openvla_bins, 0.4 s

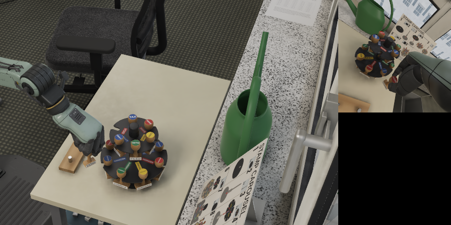R -230 106 1528, -4 72 70, 91 31 -27, 10, tips 20 35 149, 21 75 150, 8 54 77, -13 51 68. Camera 2032, 4 -71 -70

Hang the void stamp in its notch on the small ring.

137 83 134 131 67 68 0 128 128 128 128 128 128 128 128 128 128 128 128
